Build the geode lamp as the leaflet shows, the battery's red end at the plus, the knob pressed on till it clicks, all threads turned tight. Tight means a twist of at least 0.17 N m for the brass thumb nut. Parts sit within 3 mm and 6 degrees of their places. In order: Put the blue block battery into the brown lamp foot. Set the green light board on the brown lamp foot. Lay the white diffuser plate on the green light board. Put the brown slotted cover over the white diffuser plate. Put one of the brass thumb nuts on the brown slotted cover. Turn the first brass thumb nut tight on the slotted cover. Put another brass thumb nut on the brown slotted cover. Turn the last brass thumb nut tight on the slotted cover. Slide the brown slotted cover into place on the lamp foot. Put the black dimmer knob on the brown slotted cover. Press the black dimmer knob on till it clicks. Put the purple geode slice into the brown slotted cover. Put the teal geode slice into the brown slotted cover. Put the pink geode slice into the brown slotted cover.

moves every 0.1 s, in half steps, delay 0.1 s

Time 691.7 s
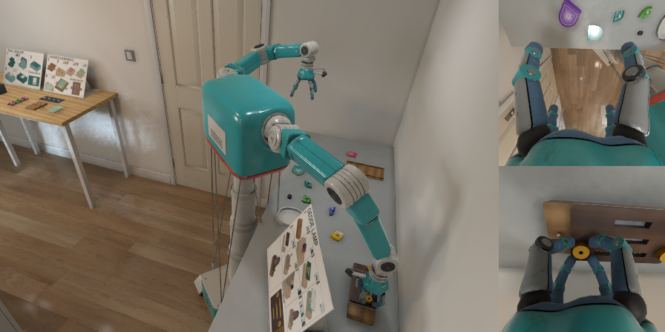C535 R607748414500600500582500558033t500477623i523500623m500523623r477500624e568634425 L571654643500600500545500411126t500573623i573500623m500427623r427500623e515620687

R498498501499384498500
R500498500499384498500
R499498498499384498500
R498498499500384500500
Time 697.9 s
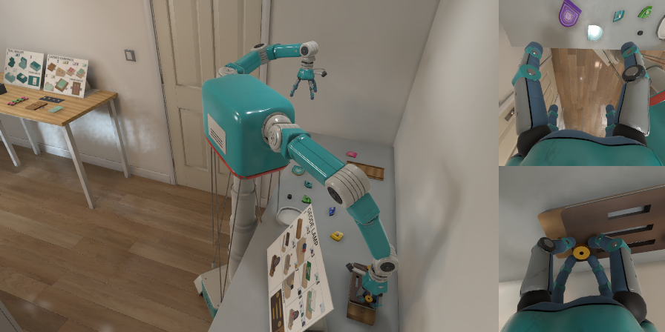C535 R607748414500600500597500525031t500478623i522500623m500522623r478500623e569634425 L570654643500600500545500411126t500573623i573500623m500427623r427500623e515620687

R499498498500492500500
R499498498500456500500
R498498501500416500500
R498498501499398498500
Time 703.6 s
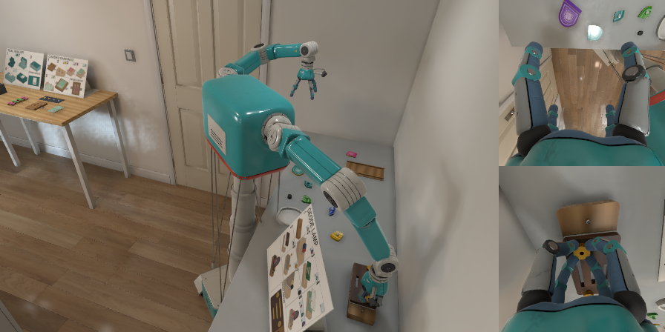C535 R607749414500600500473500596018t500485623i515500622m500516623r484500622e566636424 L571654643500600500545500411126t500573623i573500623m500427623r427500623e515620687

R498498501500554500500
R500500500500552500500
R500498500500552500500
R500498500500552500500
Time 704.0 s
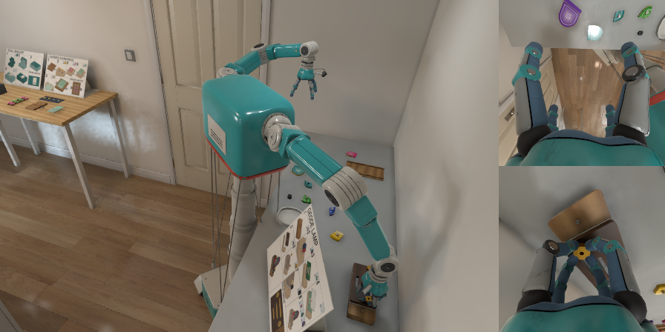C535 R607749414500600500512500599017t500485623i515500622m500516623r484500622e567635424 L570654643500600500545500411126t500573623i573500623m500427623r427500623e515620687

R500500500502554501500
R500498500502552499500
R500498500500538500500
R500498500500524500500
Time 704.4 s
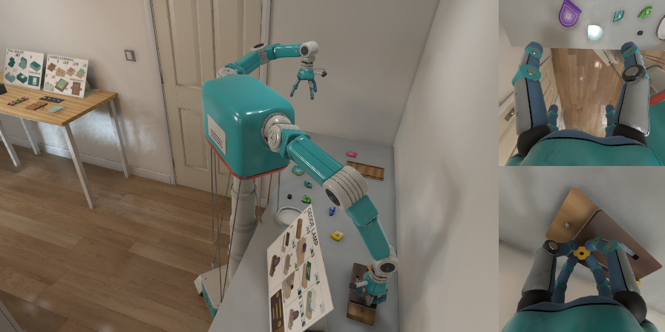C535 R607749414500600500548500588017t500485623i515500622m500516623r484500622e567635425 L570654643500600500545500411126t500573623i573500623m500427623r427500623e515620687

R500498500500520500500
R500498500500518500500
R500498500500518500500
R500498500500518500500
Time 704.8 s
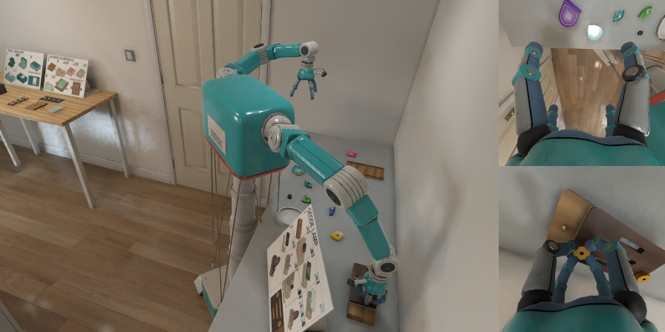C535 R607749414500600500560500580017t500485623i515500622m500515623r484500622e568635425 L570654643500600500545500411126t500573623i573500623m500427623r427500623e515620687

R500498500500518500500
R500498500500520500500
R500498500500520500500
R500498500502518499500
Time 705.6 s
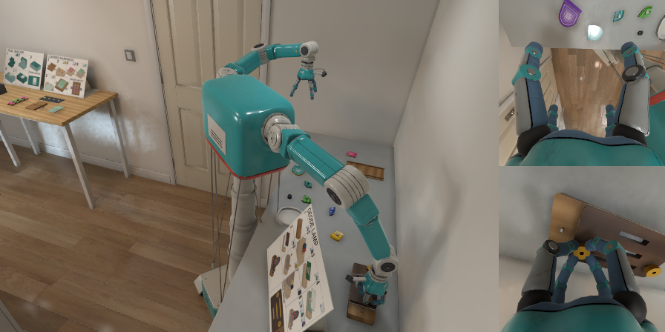C535 R607749414500600499571500570017t500485623i515500622m500515623r484500622e568635425 L570654643500600500545500411126t500573623i573500623m500427623r427500623e515620687

hold
Ri480499488m500478487r520499489
Rt500508496i490500495m500489495r510500495
Rt500499500i500500501m500500501r500500501
Rt500498500i501500500m500501500r498500500
Rt500498500i502500500m500503500r497500500
Rt500497499i503500499m500504499r497500499
Rt500493500i507500500m500507500r493500500
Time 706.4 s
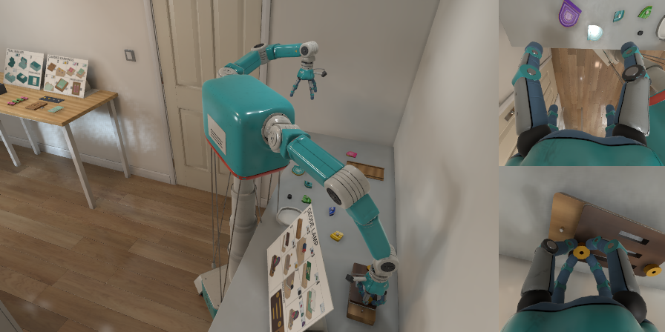C535 R607749414500600500571500570022t500482623i517500623m500517623r482500623e568635425 L570654643500600500545500411126t500573623i573500623m500427623r427500623e515620687

R498498499i507500500m500506500r495500500
Rt500496500i505500501r496500501
hold
hold
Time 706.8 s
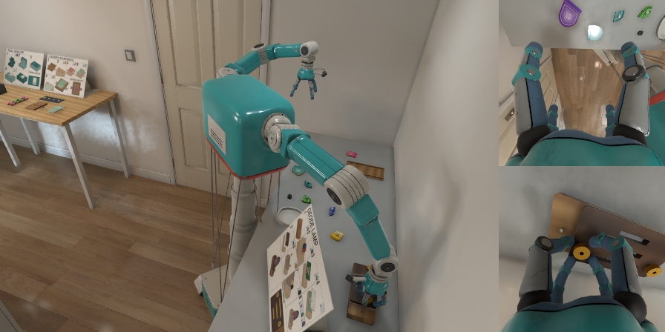C535 R607749414500600500571500570035t500475623i524500623m500524623r477500623e568635425 L570654643500600500545500411126t500573623i573500623m500427623r427500623e515620687

hold
R500480500
R498462501500496500500
R499460502500478500500
R497470505500458500500
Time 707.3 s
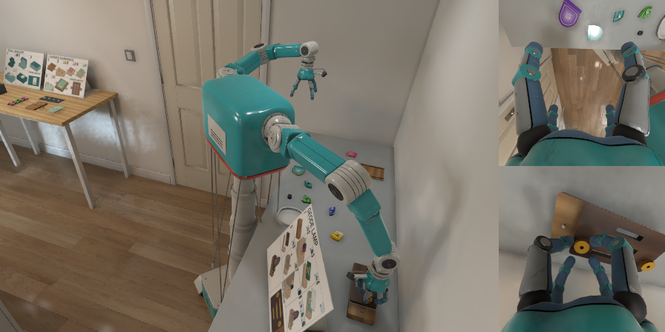C535 R607744414500600499569500572036t500475623i525500623m500524623r476500623e569631425 L571654643500600500545500411126t500573623i573500623m500427623r427500623e515620687

R497484505500438500500
R497494505500426500500
R496498507500422500500
R496500507500420500500
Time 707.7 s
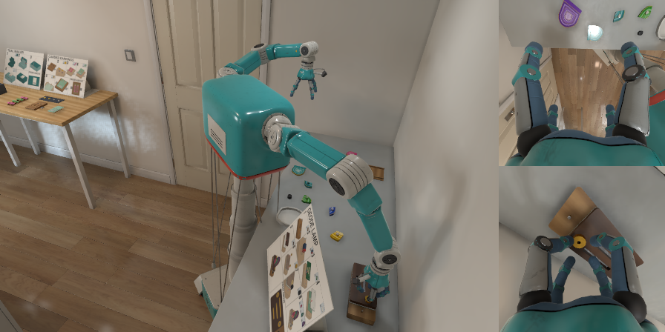C535 R607741416500600499528501596036t500475623i525500623m500524623r476500623e569627426 L571654643500600500545500411126t500573623i573500623m500427623r427500623e515620687

R496500507500420500500
R496500507500420500500
R496498507499422498500
R496498507500420500500
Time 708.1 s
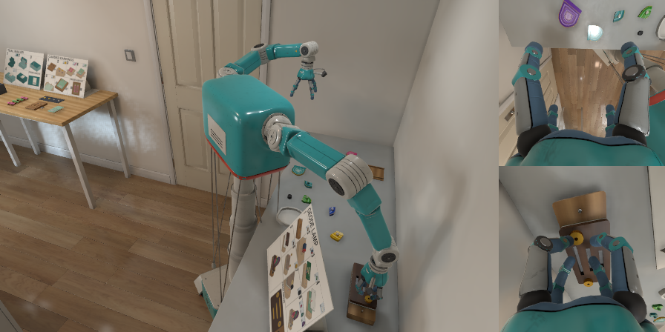C535 R606741417500600499468501595036t500475623i525500623m500524623r476500623e568627426 L571654643500600500545500411126t500573623i573500623m500427623r427500623e515620687

R496500507500420500500
R498500507500422500500
R495500505500430500500
R495502505500438500500
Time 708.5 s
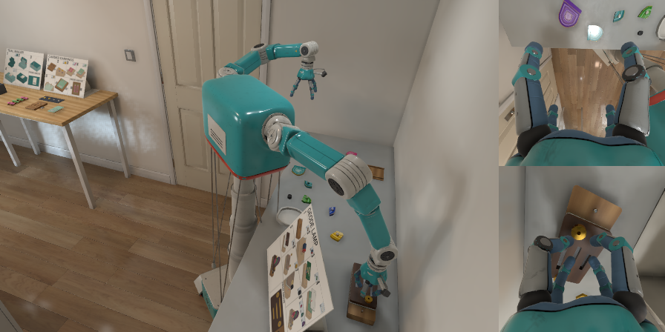C535 R606742419500600499421500561036t500475623i525500623m500524623r476500623e568627426 L571654643500600500545500411126t500573623i573500623m500427623r427500623e515620687

R497504505500454500500
R499506502500470500500
R500504500500484500500
hold
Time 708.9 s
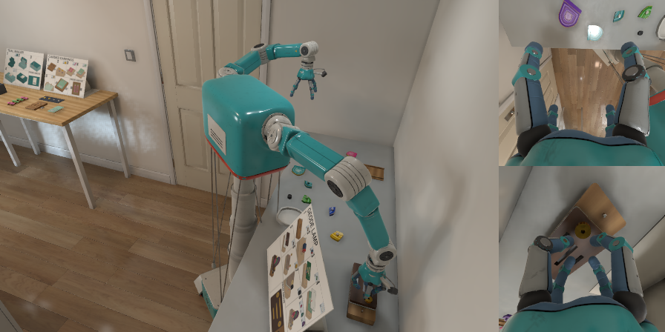C535 R605743420500600499406500534036t500475623i525500623m500524623r476500623e568628425 L570654643500600500545500411126t500573623i573500623m500427623r427500623e515620687

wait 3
Rt500498501i504500501m500503501r496500501
Rt500486504i517500504m500514504r485500503
Rt500472504i546500500m500531504r459500502
Rt500460500i555500492m500541500r443500492
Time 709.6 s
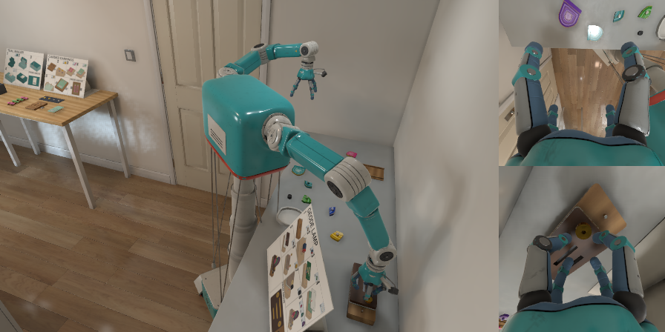C535 R605743420500600499406500533052t500467626i535500626m500532626r467500626e567628425 L570654643500600500545500411126t500573623i573500623m500427623r427500623e515620687

Rt500469497i551500483m500535496r451500486
Rt500479496r471500487
Rt500491497
Ri506500495r491500494
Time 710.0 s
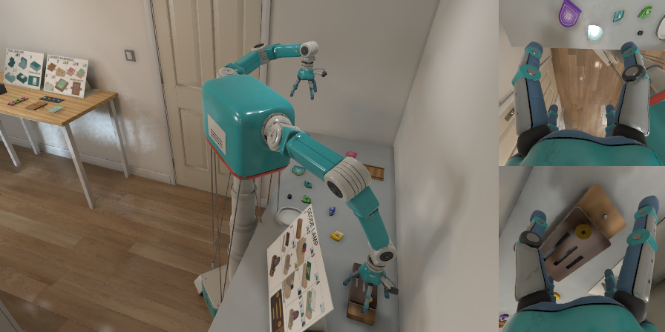C535 R605743420500600499406500533126t500429624i591500613m500571624r413500615e567628425 L570654643500600500545500411126t500573623i573500623m500427623r427500623e515620687

Ri504500497r492500494
R498504499t500509500m500492500r494500495
R498514499499500498500t500513500m500488500
R499526498t500512500
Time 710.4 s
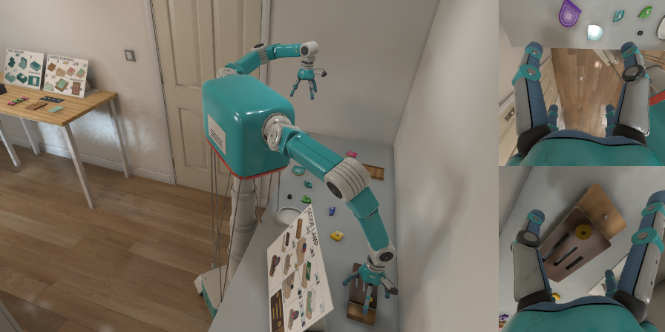C535 R605744420500600499406500533121t500433624i595500609m500567624r405500609e567629425 L570654643500600500545500411126t500573623i573500623m500427623r427500623e515620687

R499532498t500503500m500501500
R498530501t500503501i499500501m500494501r501500501
R500520500t500499500i500500499m500497500r499500500
R500512500t500501499m500498499
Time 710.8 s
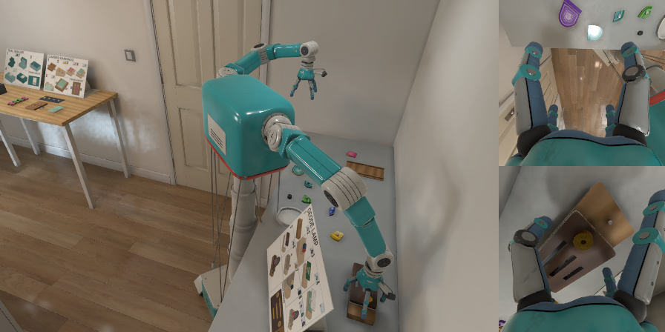C535 R605751419500600499406500533106t500441624i596500609m500560624r404500609e566636424 L571654643500600500545500411126t500573623i573500623m500427623r427500623e515620687

Rt500501499i501500499m500499499
Rt500504500i501500500m500495500r501500501
Rt500501500i501500500m500499500r499500499
Rt500504500m500496500r499500499
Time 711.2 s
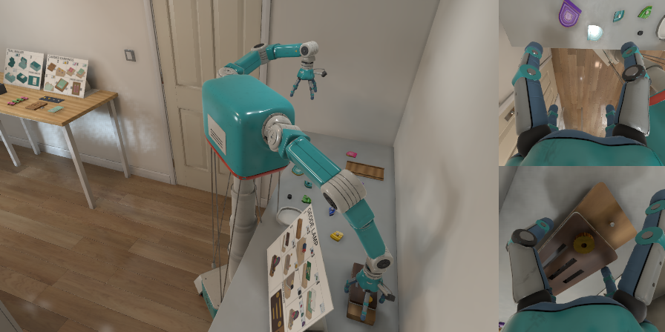C535 R605752420500600499406501533100t500443623i597500608m500557624r405500610e566638424 L570654643500600500545500411126t500573623i573500623m500427623r427500623e515620687

hold
Rt500503500m500497500
Rt500503500m500496500
hold
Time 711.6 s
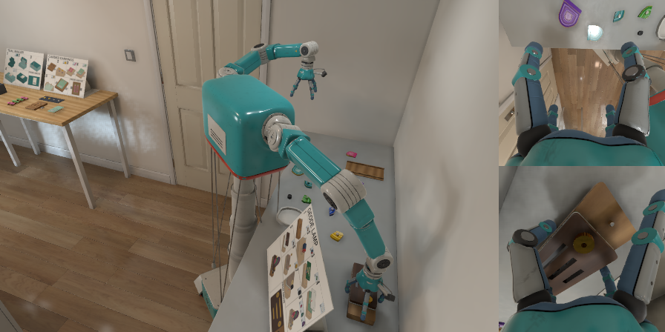C535 R605752420500600499406501533094t500446623i597500608m500554624r405500610e566638424 L570654643500600500545500411126t500573623i573500623m500427623r427500623e515620687

Rt500503500m500496500
Rm500496500
Rt500503500m500496500
Rt500503500m500501500
Rt500501500m500497500
Rt500506500i498500502m500488499r501500500
Rt500512499i495500504m500479497r503500502
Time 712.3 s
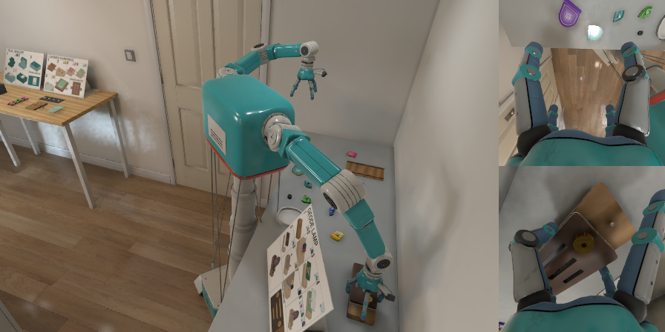C535 R605752420500600499406501533088t500450623i597500608m500551623r405500610e566638424 L571654643500600500545500411126t500573623i573500623m500427623r427500623e515620687

Rt500514499i493500505m500477497r505500504
Rt500516499i495500504m500476497r505500504
Ri495500504r504500503
Rt500516498i494500504r504500503
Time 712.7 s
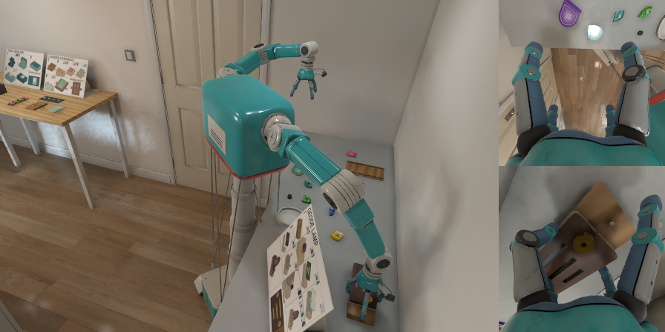C535 R605752420500600499406501533084t500451623i590500613m500549623r411500614e566638424 L570654643500600500545500411126t500573623i573500623m500427623r427500623e515620687

hold
R500498500500502500500i494500504
R502498501500506500500i494500503r504500503
R505498505498512501500
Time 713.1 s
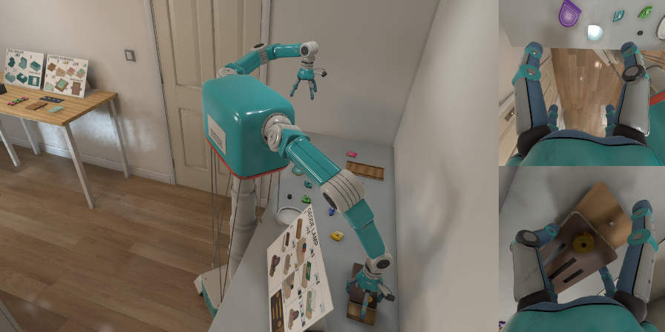C535 R605752420501600499406501534084t500451623i583500618m500549623r411500615e566638424 L570654643500600500545500411126t500573623i573500623m500427623r427500623e515620687

R509498510498518501500i496500502r504500503
R512498513500522500500i495500502
R516498514500526500500
R519498515498528501500
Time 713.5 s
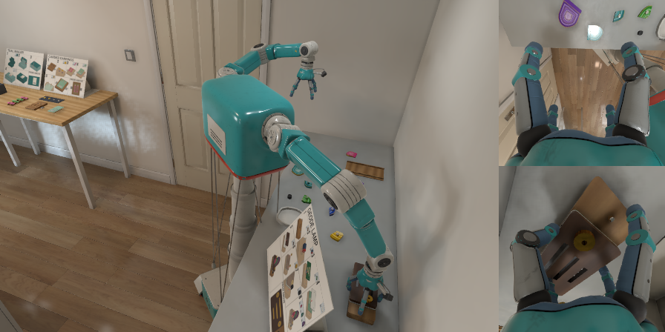C535 R607752421500600499411501545085t500451623i577500621m500550623r412500615e567638424 L570654643500600500545500411126t500573623i573500623m500427623r427500623e515620687

R516498514498530501500
R514498513500528500500
R512498511500526500500
R511498509498522501500
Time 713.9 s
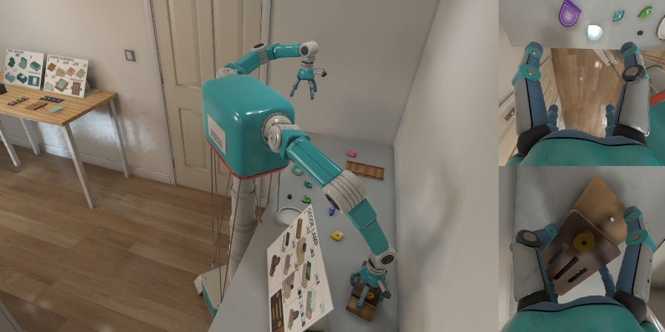C535 R610752424500600500421501561085t500451623i575500622m500550623r412500615e568639425 L570654643500600500545500411126t500573623i573500623m500427623r427500623e515620687

R508498508498516501500
hold
R502498501498506501500
hold
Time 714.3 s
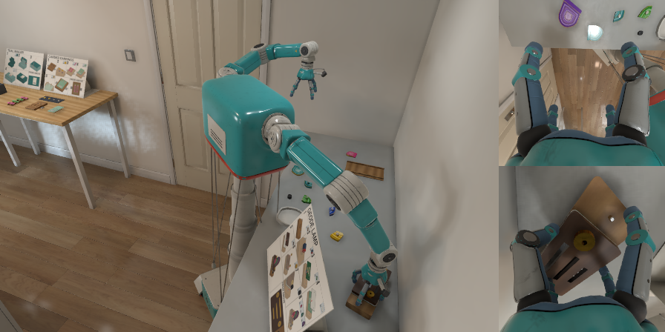C535 R611752426500600499427501568085t500451623i575500622m500549623r412500615e569639425 L570654643500600500545500411126t500573623i573500623m500427623r427500623e515620687

hold
hold
R502498501500506500500
R504498501500508500500
R506496500498512501500
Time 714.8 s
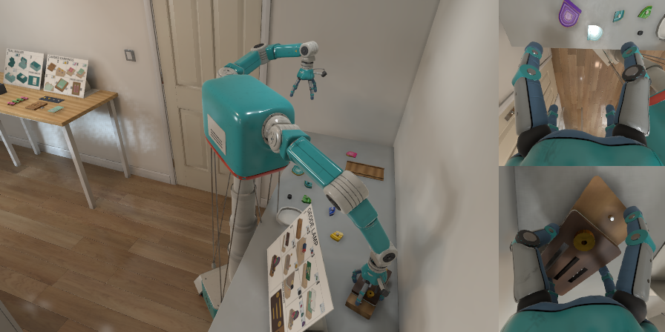C535 R611752426500600499428501569085t500451623i575500622m500550623r412500616e569639425 L570654643500600500545500411126t500573623i573500623m500427623r427500623e515620687

R509496502498516501500
R504496501498514501500
R502496499498510501500
hold
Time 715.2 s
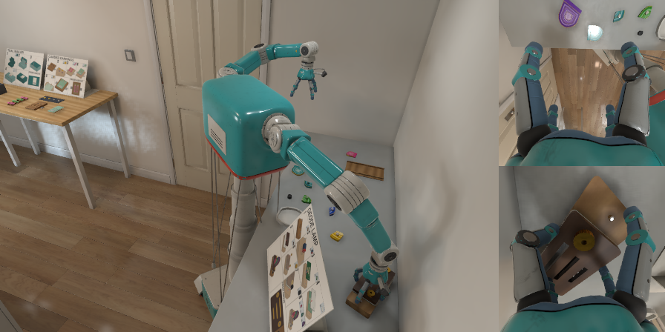C535 R612752426500600499434501575085t500451623i575500622m500550623r412500616e569640425 L571654643500600500545500411126t500573623i573500623m500427623r427500623e515620687

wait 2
Rt500508499m500487499r501500501
Rt500499500m500499500r499500500
Rt500498500m500501500
Rt500497500m500502500
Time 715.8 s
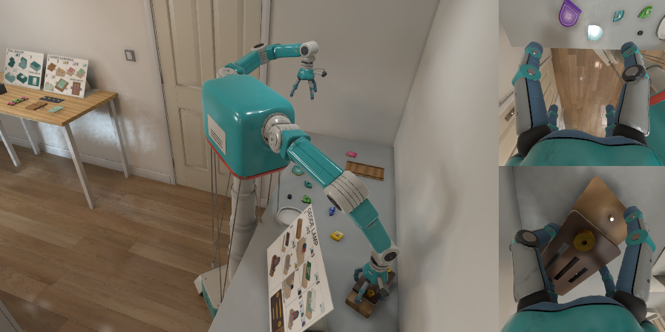C535 R612752426500600499435501576088t500450623i575500622m500551623r412500615e569640425 L570654643500600500545500411126t500573623i573500623m500427623r427500623e515620687

Rt500496500m500503500r501500501
Rt500492500i506500497m500507500r498500499
Ri511500494m500507500r495500496
Ri515500491m500504500r495500496
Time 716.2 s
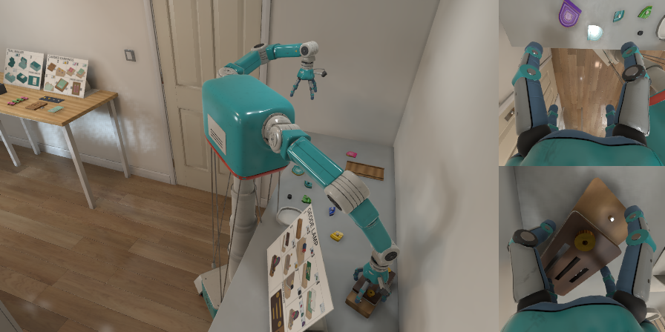C535 R612752426500600498435502576100t500444623i578500620m500557623r411500614e569640426 L571654643500600500545500411126t500573623i573500623m500427623r427500623e515620687

Rm500501500
Ri508500495r497500497
Ri505500496r497500497
Ri505500496r497500497
Rr495500495
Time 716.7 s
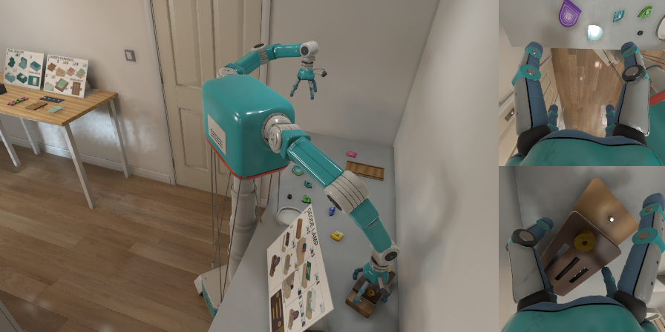C535 R612752426500600498435501576104t500441623i592500612m500559623r408500612e569640426 L571654643500600500545500411126t500573623i573500623m500427623r427500623e515620687

Rr494500495
hold
R498488501r497500497
R498470501
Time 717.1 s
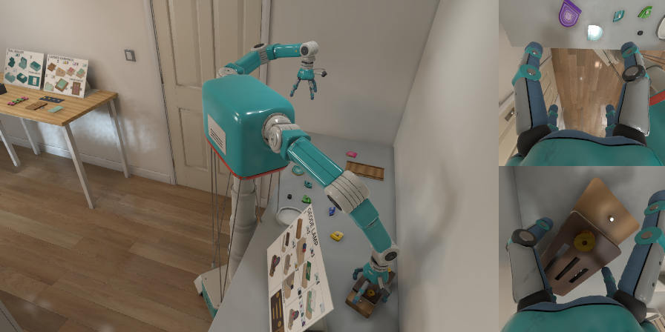C535 R612752426500600498435501576104t500441623i596500609m500559623r405500610e569640426 L570654643500600500545500411126t500573623i573500623m500427623r427500623e515620687

R497450503500498500500t500508500m500492500
R493432512501492502500t500512500m500489500
R483432536501478502500m500489500
R472448568502460499500t500506500m500489500
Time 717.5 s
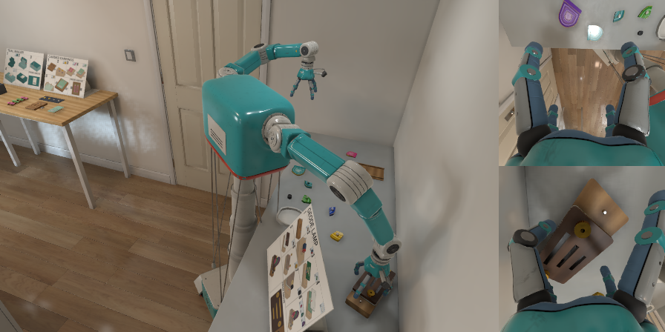C535 R612742427500600498433501574092t500448623i596500609m500553623r407500611e570629426 L571654643500600500545500411126t500573623i573500623m500427623r427500623e515620687

R460466588502446499500t500503500m500488500
R459482597501442502500t500504500m500488500
R457494599501440502500t500506500m500488500
R457500597502440499500t500510500m500488500
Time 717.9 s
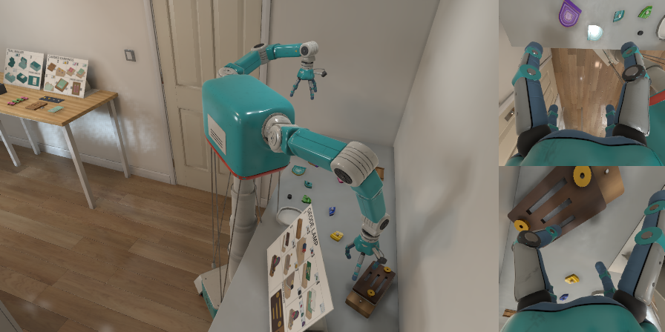C535 R605734445500600498411501546072t500455623i596500609m500540623r407500611e571619429 L570654643500600500545500411126t500573623i573500623m500427623r427500623e515620687

R459500597502440499500t500512500m500488500
R457500599500440500500t500512500m500494500
R457500597500440500500t500509500
R459500597502440499500t500504499i500500501m500492498r498500498
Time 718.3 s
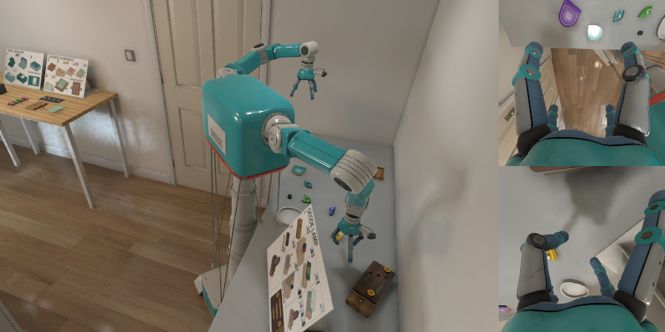C535 R595735467500600499400500501046t500468623i596500609m500527624r407500611e571626428 L570654643500600500545500411126t500573623i573500623m500427623r427500623e515620687

R459502597502440501500t500503500i501500500m500498500r497500497
R457502597501440502500t500504499m500495498
R459500597500442500500t500509497i498500502m500489495r499500499
R459500597502442499500t500502500i500500499m500502500r498500498
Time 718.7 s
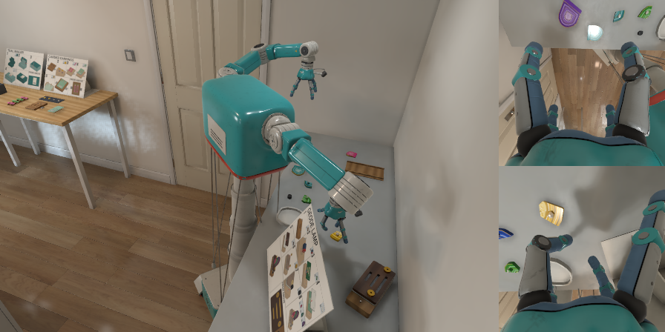C535 R586736489500600499410499457036t500474623i596500609m500523623r407500612e573645428 L570654643500600500545500411126t500573623i573500623m500427623r427500623e515620687

R457502597502440499500t500499501r498500498
R459502597500442500500m500507503r496500496
R459500597500442500500i503500497r495500496
R459500597502440499500i503500497
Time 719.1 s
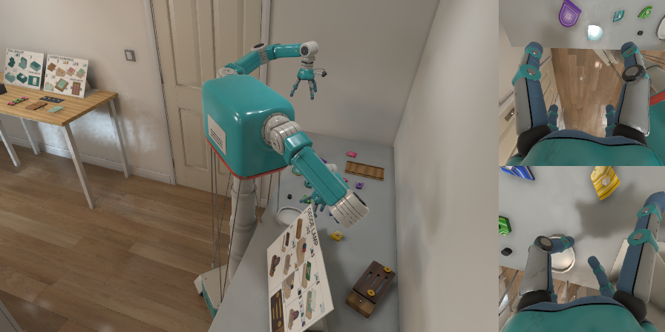C535 R577737510500600499438499422034t500476623i593500611m500524623r409500613e580668440 L570654643500600500545500411126t500573623i573500623m500427623r427500623e515620687

R457500597502440499500r498500498
R457502597500440500500r498500498
R457502597500442500500r498500498
R457502599502440499500
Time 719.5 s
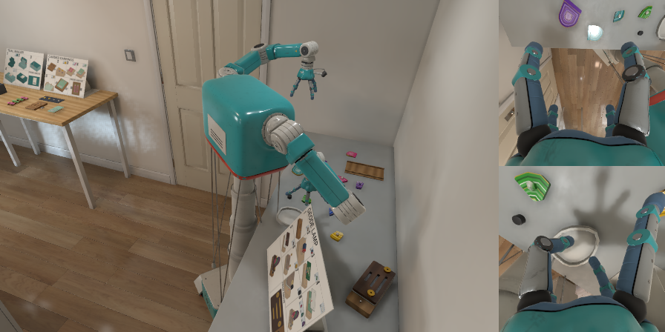C535 R569737532500600500479500402036t500476623i593500611m500525623r407500611e587685462 L571654643500600500545500411126t500573623i573500623m500427623r427500623e515620687

R459506597502440499500
R457512597500442500500r497500497
R462522586500448500500r497500497
R468536569502458501500
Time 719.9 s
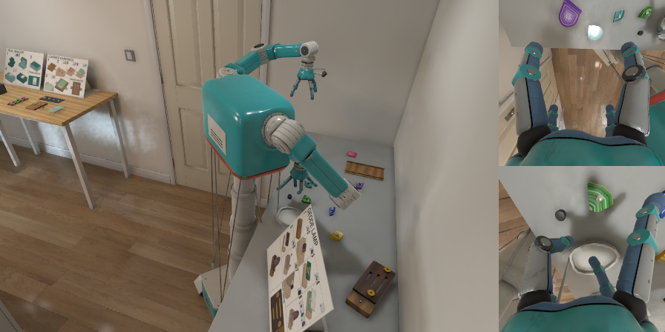C535 R560740554500600499524499403036t500476623i593500611m500525623r406500611e591692489 L571654643500600500545500411126t500573623i573500623m500427623r427500623e515620687

R478542546502472501500r498500498
R489538522502486499500
R496526507
Rr498500498
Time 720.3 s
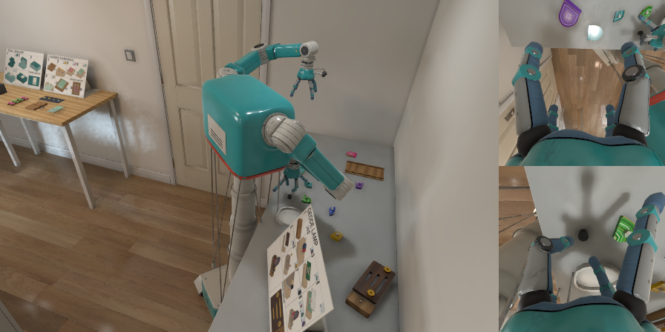C535 R555748565500600500546500411036t500476623i593500611m500525623r407500611e590693501 L571654643500600500545500411126t500573623i573500623m500427623r427500623e515620687

hold
R499498498500500500500
Rr498500498
hold
Rr498500498
Rr496500496
hold
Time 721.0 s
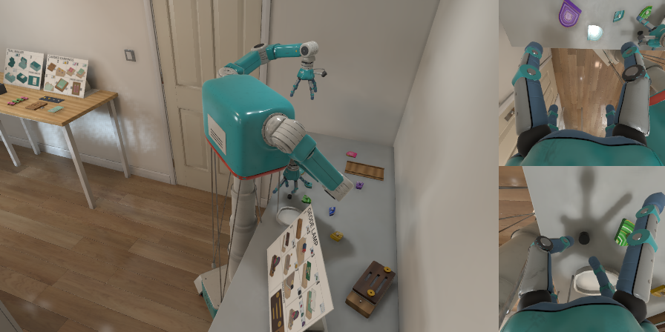C535 R555750565500600500546500411036t500476623i593500611m500525623r409500613e589694501 L571654643500600500545500411126t500573623i573500623m500427623r427500623e515620687

R500502500
R501510498
R503520495
R502530493
R501534496
